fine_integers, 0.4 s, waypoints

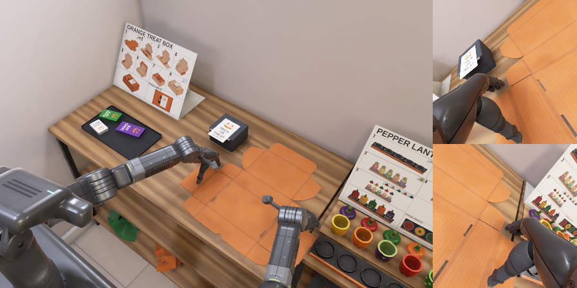R 642 -200 827, -7 1 -100, 99 -12 -7, 96, tips 15 -12 123, 21 106 124, 4 106 125, -13 107 122, -28 104 102. L 659 189 828, -7 0 -100, -100 -2 7, 96, tips 15 12 123, 21 -106 124, 4 -106 125, -13 -107 122, -28 -104 102. Base. Camera -27 -389 1958, 53 42 -74, 61 -79 -1
64202,-20025,82697,-23061,-20491,674,9600,1505,-1209,12305,2108,10570,12422,397,10637,12530,-1253,10677,12160,-2816,10442,10219,65935,18851,82834,22096,-21656,-717,9600,1504,1203,12307,2110,-10568,12423,401,-10621,12530,-1255,-10690,12155,-2815,-10437,10222,0,0,0

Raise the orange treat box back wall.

64132,-20043,81487,-23066,-20503,663,9600,1492,-1200,12307,2112,10562,12425,393,10631,12533,-1256,10666,12164,-2816,10434,10224,65838,18751,81596,22106,-21661,-703,9600,1503,1198,12309,2111,-10566,12424,401,-10620,12530,-1256,-10691,12154,-2816,-10437,10222,5,9,1
